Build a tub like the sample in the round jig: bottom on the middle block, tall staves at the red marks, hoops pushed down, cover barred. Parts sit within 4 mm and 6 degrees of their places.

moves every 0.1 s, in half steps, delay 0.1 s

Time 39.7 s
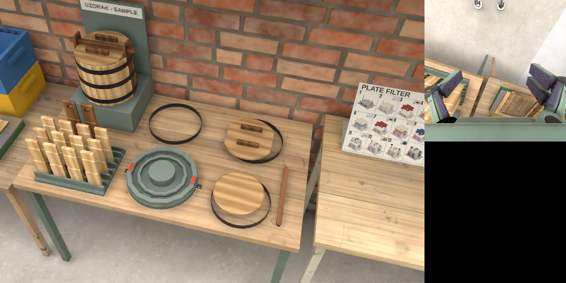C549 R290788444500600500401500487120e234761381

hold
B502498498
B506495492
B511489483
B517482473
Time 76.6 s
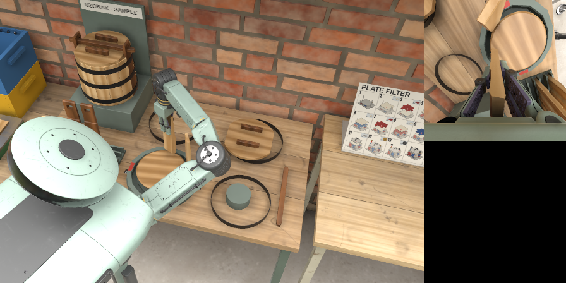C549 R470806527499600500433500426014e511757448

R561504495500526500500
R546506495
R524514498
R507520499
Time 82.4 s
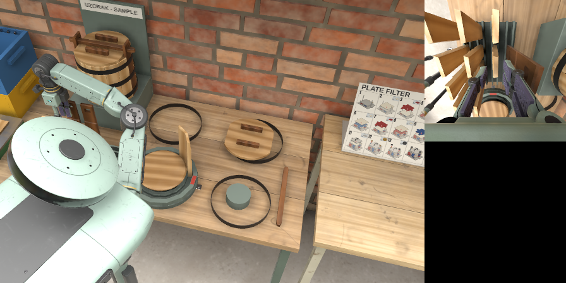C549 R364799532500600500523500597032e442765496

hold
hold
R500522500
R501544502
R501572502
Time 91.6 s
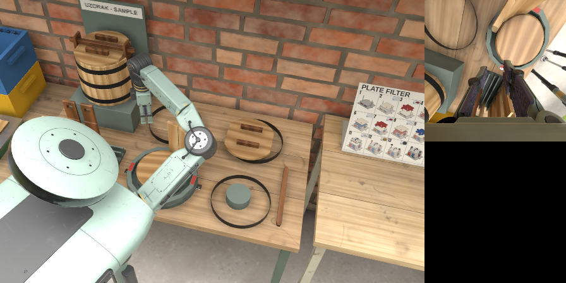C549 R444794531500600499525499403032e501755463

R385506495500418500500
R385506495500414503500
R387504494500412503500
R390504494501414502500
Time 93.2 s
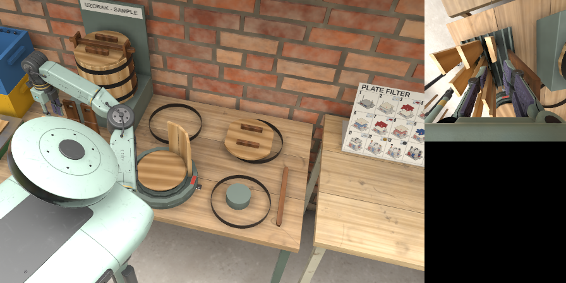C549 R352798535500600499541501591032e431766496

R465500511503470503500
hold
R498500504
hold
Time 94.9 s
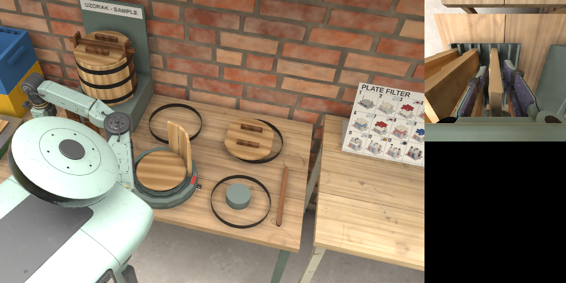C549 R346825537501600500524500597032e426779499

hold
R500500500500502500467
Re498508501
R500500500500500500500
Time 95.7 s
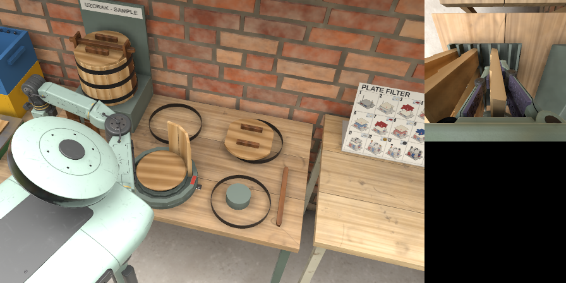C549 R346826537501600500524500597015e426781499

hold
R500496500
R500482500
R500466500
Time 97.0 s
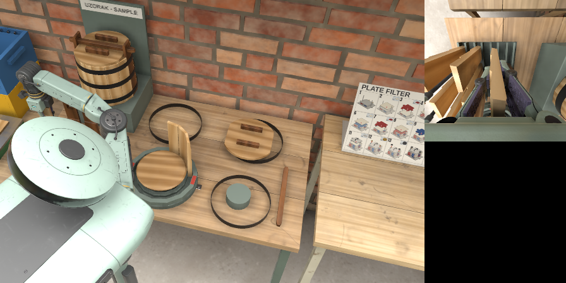C549 R346811537501600500524500597014e423773497

hold
R525498495500520500500e534484500
R555496487500544500500e568476502
R585492480500566500500e599478502
R600492475498580501500
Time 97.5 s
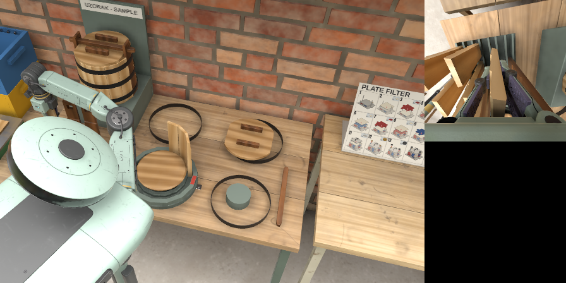C549 R353810535501600501543499590014e430771498

R611492473498590501500
R614494473497592500500
R618492478497596500500
R616492485497594500500
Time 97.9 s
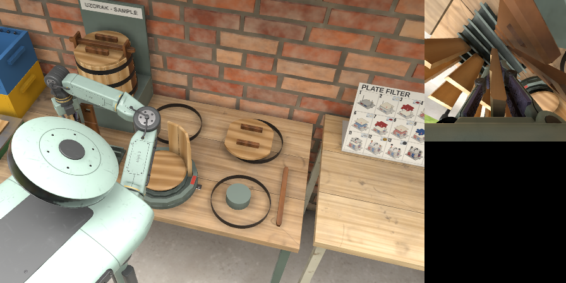C549 R375809530499600500587500549014e454767496

R618492494497594500500
R615492502496592498500e587486460
R614492510497592497500e581496459
R615492515499592498500e579498456
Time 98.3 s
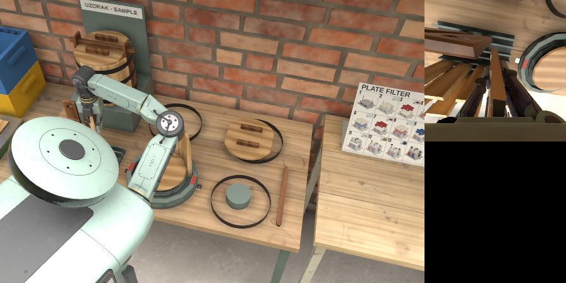C549 R398807529499600499599501485014e475763488

R616494516499592498500e575488449
R616494516499590498500
R617494513499590498500
R615496515500592500500
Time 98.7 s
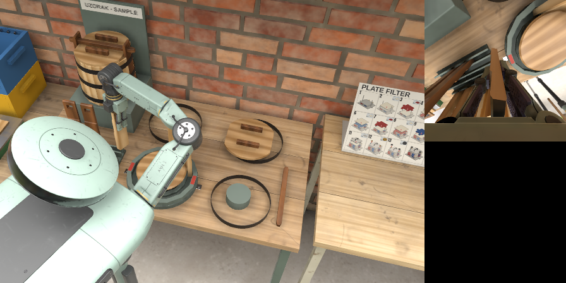C549 R422806532499600499570500428014e490761478

R612496514499592498500
R614498516499590498500
R603500512499568498500
R590504507499546498500
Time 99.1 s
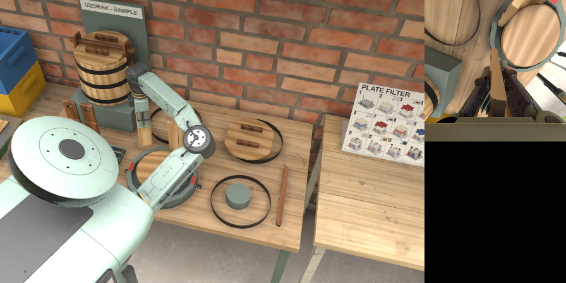C549 R445806535499600499514499401014e500758466

R571506503500522497500e525508474
R552506500
R526512499
R508520501
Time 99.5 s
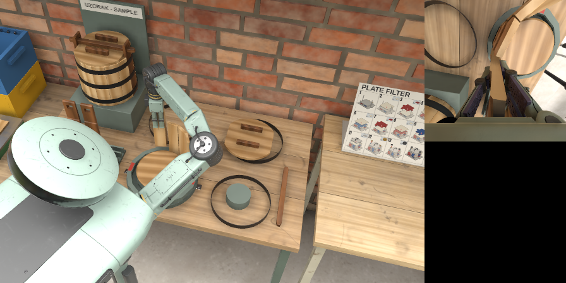C549 R458807535499600499499499400014e505759460

R500518500
hold
R500500500
hold
hold
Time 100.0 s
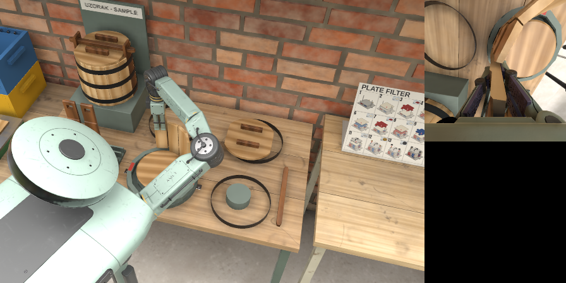C549 R459810535500600499500499400014e506760459

R504516499498500501500
R509532498
R510538497
R506534498
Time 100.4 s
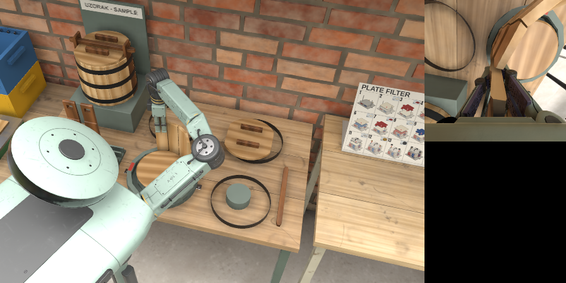C549 R460814535499600498500498400014e507761459

R503532497
R502534499
R500532500
R499528498500500500515
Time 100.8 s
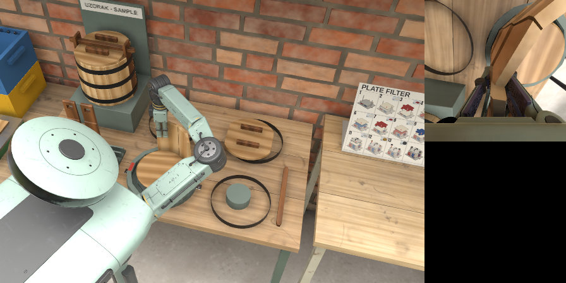C549 R461821535499600498500498400014e509764459

R499516498
R500506500
hold
R500492500
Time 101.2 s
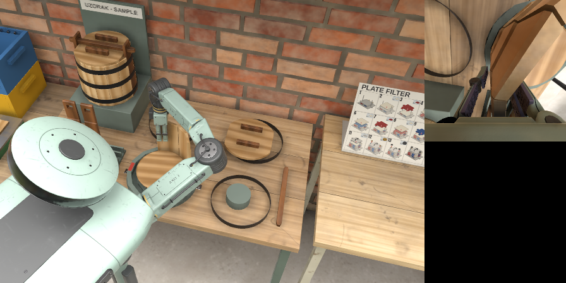C549 R460824535499600498500498400029e509766459

R500456500
R500414500
R500386500
R500384500
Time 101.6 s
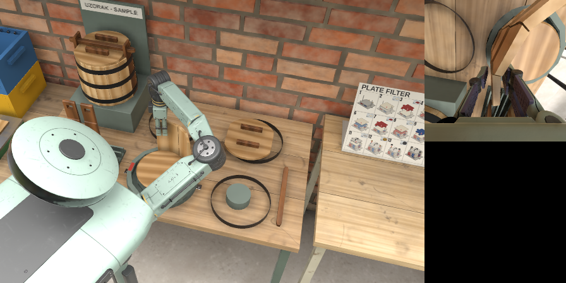C549 R460813534499600499500499400029e508762458

R500396500
R496418498500498500503e481472503
R475456490500480500500
R452488481500456500500
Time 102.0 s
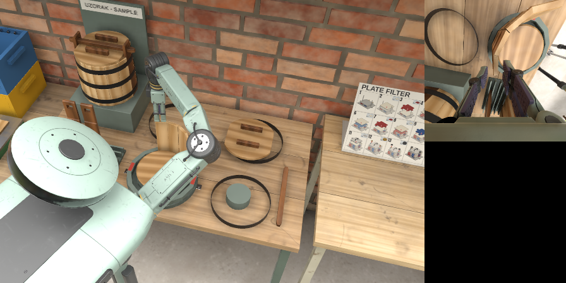C549 R460793534499600499501499400032e504753458

R431508472500428500500
R426508469500410500500
R426508469500398500500
R433508471500396500500
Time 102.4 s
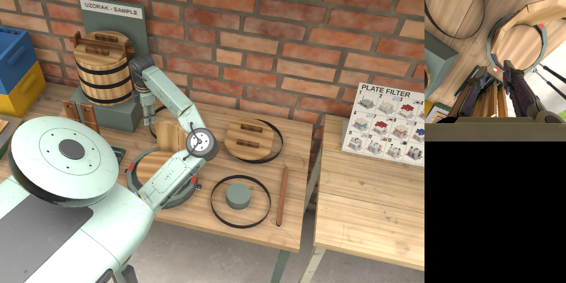C549 R446794529500600499552499415032e502755461

R435508474500398500500e487532534
R430508470498396501500e483536541
R423506469498398501500
R419506467501398502500
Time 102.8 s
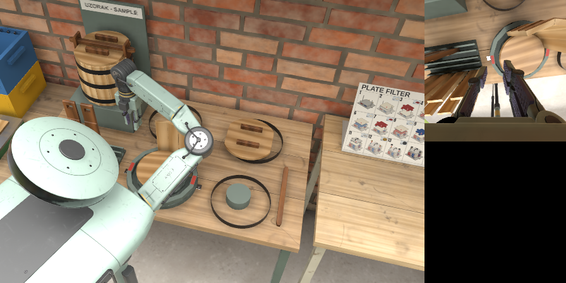C549 R432795523500600499596499471032e499761468

R419508467501398502500e468496527
R423508469500398503500
R426508469498396501500
R429508469498398501500e462502530
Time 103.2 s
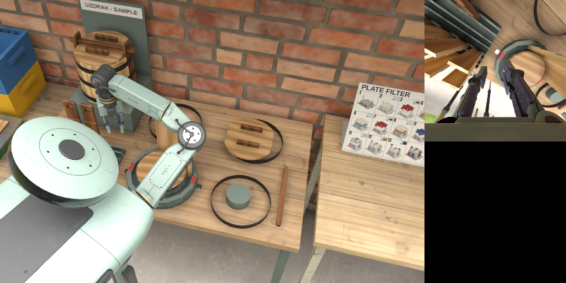C549 R416797516500600500591500542032e493762475

R430506470501400502500e460494527
R433504471501404502500
R442504476500418503500
R459506483498440501500
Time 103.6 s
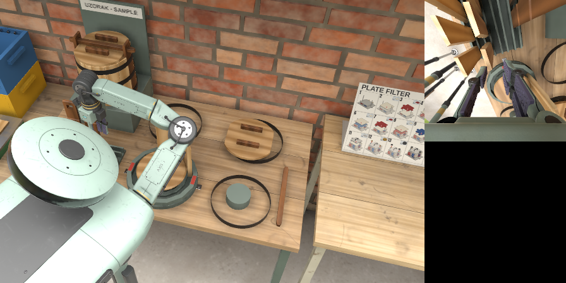C549 R402798510500600500542500591032e485763482

R479504491500470500500e485504510
R492500497500488500500e497488497
hold
hold
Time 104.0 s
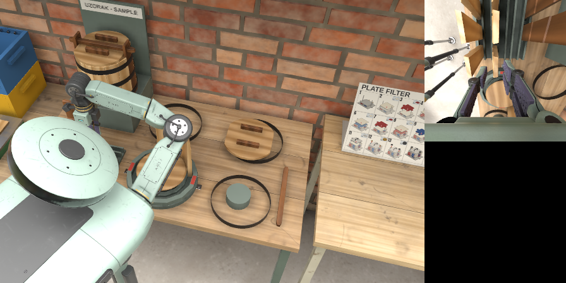C549 R398798508500600500523500597032e481764485

hold
R500522500
R500544500
R500572500
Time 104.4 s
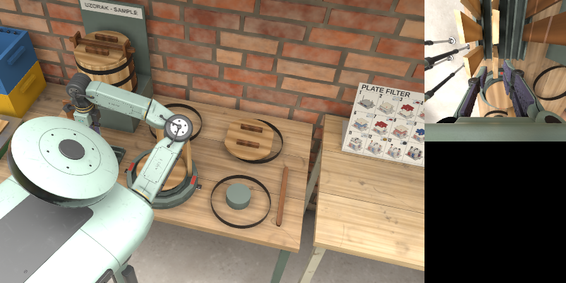C549 R397801508499600500523501597032e481764485

R500584500
R500590500
R500586500
R500566500
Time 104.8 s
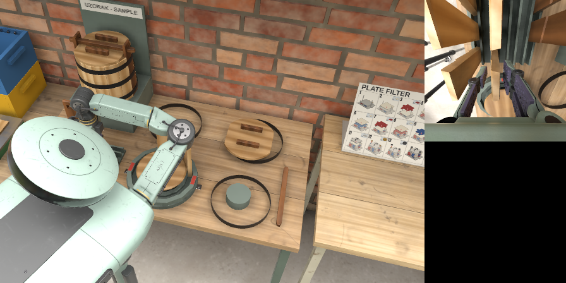C549 R397818509500600499523501597032e483772486

R500542500
R500520500
hold
hold
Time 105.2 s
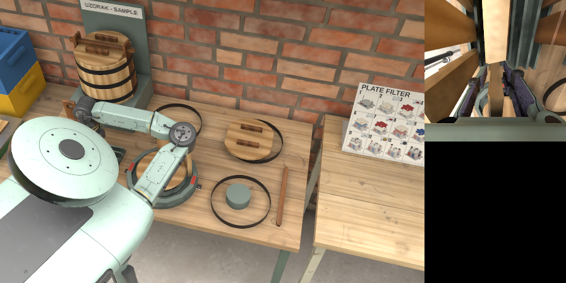C549 R397826509500600500523501597032e485776486

R500498500500498500467
hold
R500500500500500500500
hold
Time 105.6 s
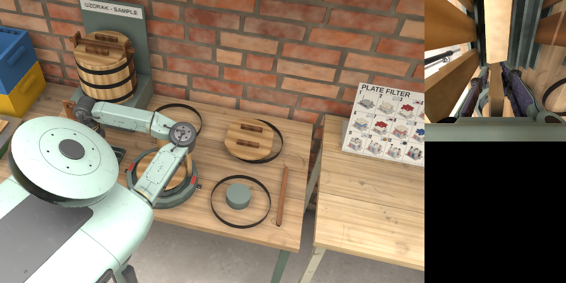C549 R397826509500600500522501597022e485776487

hold
hold
hold
hold
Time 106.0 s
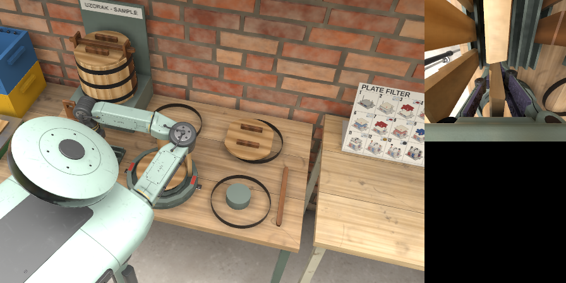C549 R397826509499600500523501597014e485776486

R500498500
R500484500
R500466500
R500448500
R500440500
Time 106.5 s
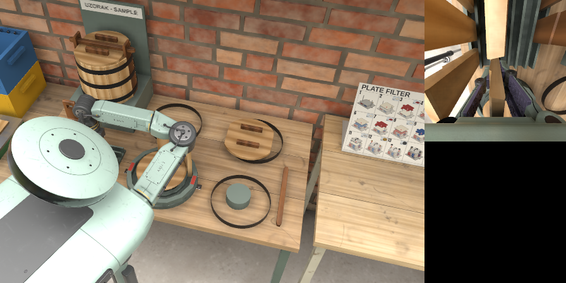C549 R398823509499600500523501597014e484775486

R500446500
R500458500
R500476500
hold
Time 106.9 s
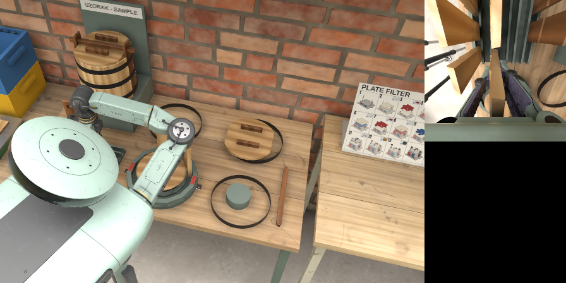C549 R398812509499600500523501597014e483769485

R500498500
hold
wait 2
R512498505500520500500
R526494512500544500500
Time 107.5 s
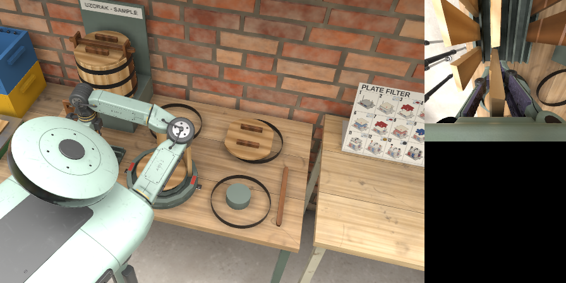C549 R398811509499600500523501597014e483769485

R540492519500570500500e529486475
R551490525500588500500
R557488527500596500500
R560486527500600500500
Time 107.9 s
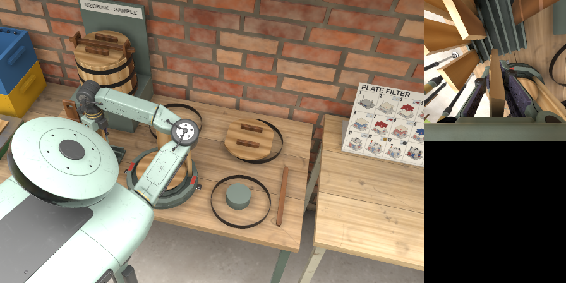C549 R405810512499600500562501579014e488766481

R559488526502598499500
R559488529502600499500
R559490529500598500500e526490472
R557492527500598500500e526506481
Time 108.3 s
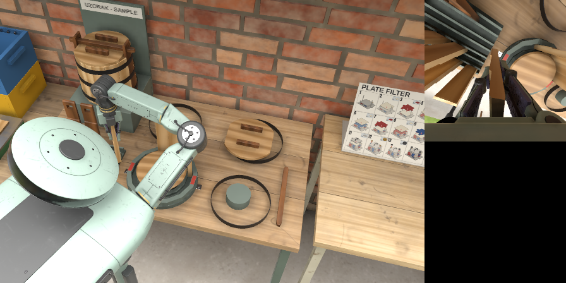C549 R417807518500600500598500519014e494759472

R556496526500600500500e521500479
R553498525502600499500e517498480
R555498527502600499500e517502483
R559500529500596500500e516498481
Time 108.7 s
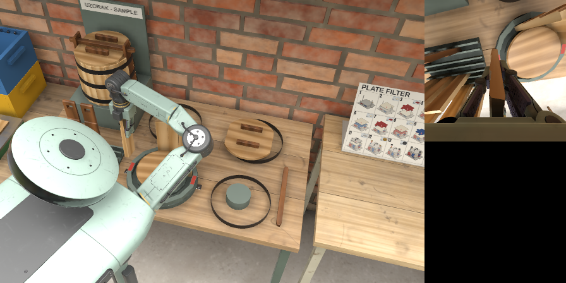C549 R428806523500600501587501452014e499759467

R564502529499580498500e515490477
R560502527499556498500
R553504525502532499500
R541506520
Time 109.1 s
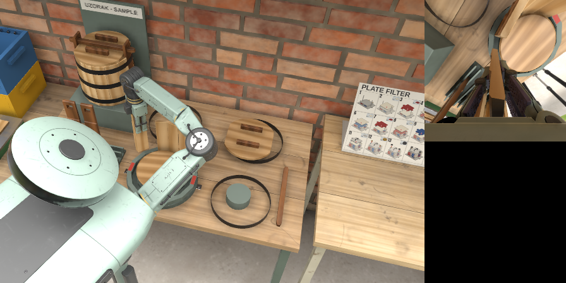C549 R441806529500600500548500412014e502758464

R525514510
R508520503
R500516500
R500506500
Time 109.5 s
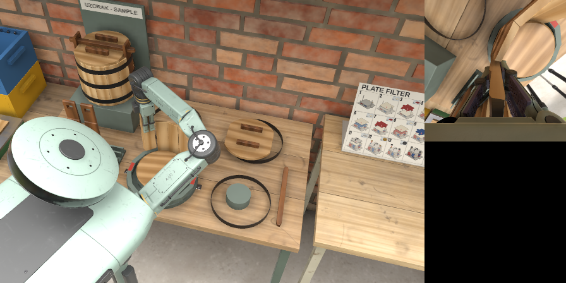C549 R447809531501600501543501410014e504759462

hold
R500500500498500501500
hold
hold
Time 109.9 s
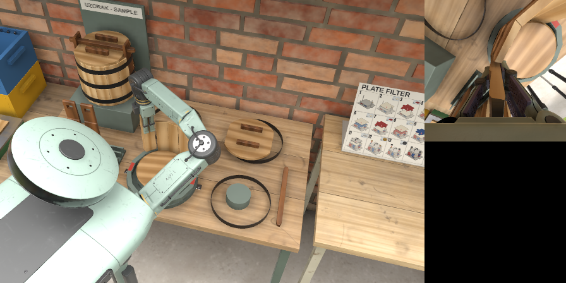C549 R447810531500600501543500410014e504760462

R503516500
R507532502
R507538502500502500500
R506534500
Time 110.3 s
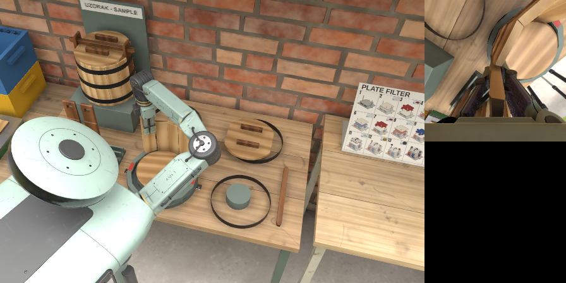C549 R447813531500600500543500410014e505761462

R502532499
R502532499
R500532500
R500528500500500500515
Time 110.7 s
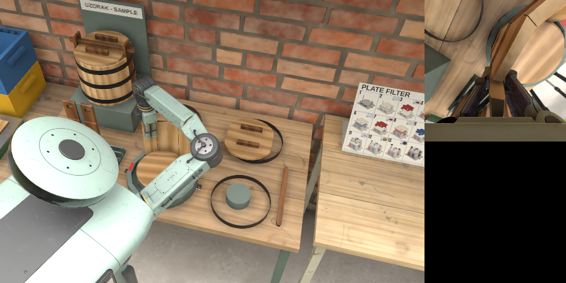C549 R448820532500600500543500409014e506764463

R499516498
R500506500
hold
hold
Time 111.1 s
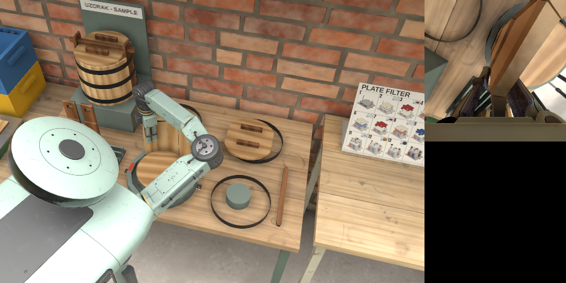C549 R448824531500600500543500410025e507766463

hold
R500492500
R500456500
R500414500
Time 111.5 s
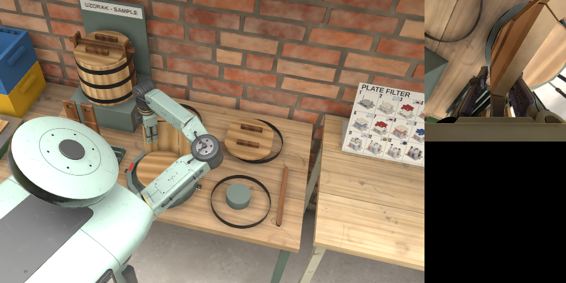C549 R448823532500600500543500409029e506766463

R500386500e482456494
R500384500e479456497
R500396500e477460498
R496418498499496498503
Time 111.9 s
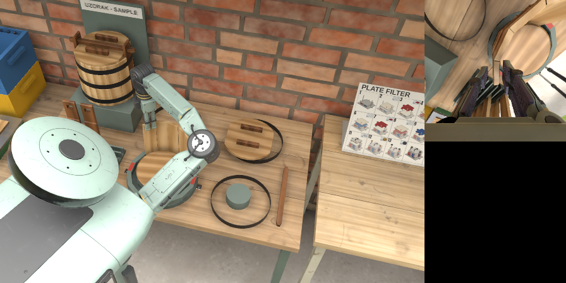C549 R448800532500600501542500409029e503758462

R472458492499484498500
R449488486500468500500
R424508479500438500500
R411510476500414500500
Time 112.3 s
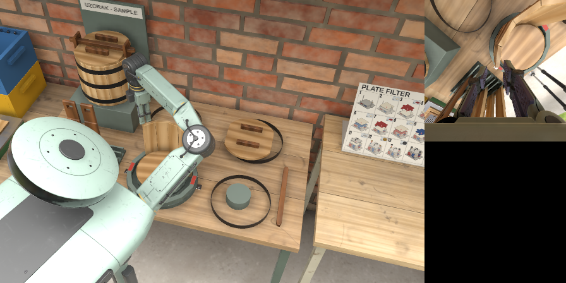C549 R441793530500600500556500417032e499753463

R408510476500400500500
R414508476500398500500
R411508476498398501500e461530552
R401508474498398501500e452532557
